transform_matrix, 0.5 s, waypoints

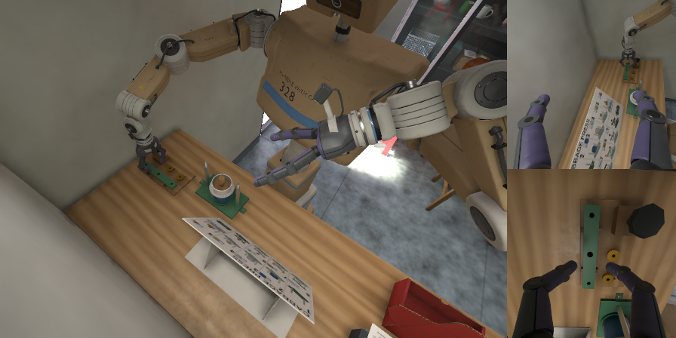R 476 -357 97, -1 1 -100, -98 -19 0, 44, tips 0 -30 146, 0 30 146. L 407 128 559, 54 -61 -58, -83 -49 -26, 126, tips 0 75 146, 0 -74 147. Base. Camera 648 287 902, -46 -37 -81, -71 69 9
right matrix: 0.186 -0.983 -0.006 0.476 -0.983 -0.186 0.006 -0.357 -0.007 0.005 -1.000 0.097; gripper: 0.044; thumb: 0.000 -0.030 0.146; index: 0.000 0.030 0.146
left matrix: 0.125 -0.834 0.538 0.407 -0.624 -0.488 -0.610 0.128 0.771 -0.259 -0.581 0.559; gripper: 0.126; thumb: 0.000 0.075 0.146; index: 0.000 -0.074 0.147
base: 0.000 0.000 0.000

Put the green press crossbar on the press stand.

right matrix: 0.179 -0.984 -0.001 0.479 -0.984 -0.179 0.002 -0.354 -0.002 0.000 -1.000 0.036
left matrix: 0.124 -0.833 0.539 0.407 -0.624 -0.488 -0.611 0.129 0.772 -0.260 -0.580 0.559
